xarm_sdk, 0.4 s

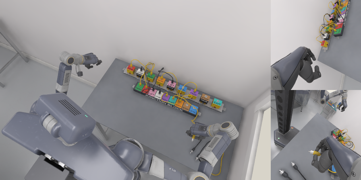R 378 -460 146, -8 2 -100, 0 100 2, 3, tips 17 34 106, 18 57 109, 7 45 63, -10 43 56, -22 42 51. L 521 290 228, 23 14 -96, -77 64 -9, 10, tips 17 -29 106, 17 -65 108, 6 -43 74, -10 -40 66, -22 -39 60. Base. Camera -15 -319 1236, 42 24 -87, 45 -89 -3
right.set_servo_cartesian([378.0, -460.0, 145.9, 178.9, -4.8, 179.8])
right.set_gripper_position(23)
right.move_thumb(17.0, 33.5, 106.5)
right.move_index(18.4, 57.0, 108.7)
right.move_middle(6.6, 45.3, 63.0)
right.move_ring(-9.8, 43.0, 55.9)
right.move_little(-21.8, 41.7, 50.9)
left.set_servo_cartesian([520.9, 290.1, 228.2, -174.9, 14.7, -128.4])
left.set_gripper_position(89)
left.move_thumb(17.3, -29.0, 106.0)
left.move_index(17.5, -65.0, 107.5)
left.move_middle(6.3, -43.2, 74.0)
left.move_ring(-10.2, -40.1, 66.1)
left.move_little(-21.7, -38.6, 59.7)
base.move(0.0, 0.0, 0.0)

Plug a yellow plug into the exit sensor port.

right.set_servo_cartesian([453.3, -480.7, 165.9, 178.5, 9.2, 169.3])
right.set_gripper_position(0)
right.move_thumb(17.9, 44.4, 100.5)
right.move_index(21.4, 42.9, 100.6)
right.move_middle(7.3, 45.3, 62.5)
right.move_ring(-10.0, 42.7, 55.6)
right.move_little(-21.1, 40.8, 51.5)
left.set_servo_cartesian([521.1, 290.2, 228.1, -174.9, 14.7, -128.4])
left.set_gripper_position(90)
left.move_thumb(16.7, -28.6, 106.1)
left.move_index(17.7, -65.1, 107.0)
left.move_middle(6.0, -43.2, 74.6)
left.move_ring(-10.2, -40.1, 66.0)
left.move_little(-21.1, -39.4, 59.0)
base.move(0.0, -0.1, 0.0)
